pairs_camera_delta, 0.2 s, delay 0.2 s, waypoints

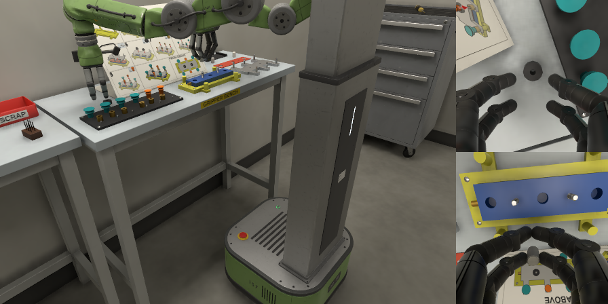R -90 -368 1236, 2 86 52, -73 37 -58, 0, tips 18 -7 144, 18 7 143, -18 15 146, -18 -13 146. L -417 -194 1035, 2 86 51, 37 47 -80, 37, tips 18 26 147, 18 -27 147, -18 -26 147, -18 27 147. Base. Camera 1258, -2 -86 -51

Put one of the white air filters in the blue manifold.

R: position x=-27 y=+64 z=-87 rotation rx=+0.1 ry=+28.6 rz=+17.1 grip=+1 thumb thumb_x=+0 thumb_y=+3 thumb_z=-1 index index_x=+0 index_y=-4 index_z=-1 middle middle_x=+0 middle_y=-12 middle_z=-5 ring ring_x=+0 ring_y=+12 ring_z=-5 | L: position x=+0 y=+0 z=+0 rotation rx=+0.2 ry=-0.4 rz=-0.2 grip=-1 index index_x=+0 index_y=+0 index_z=+0 middle middle_x=+0 middle_y=+0 middle_z=+0 ring ring_x=+0 ring_y=+0 ring_z=+0 | base forward=+0 left=+0 turn_left=+0.0
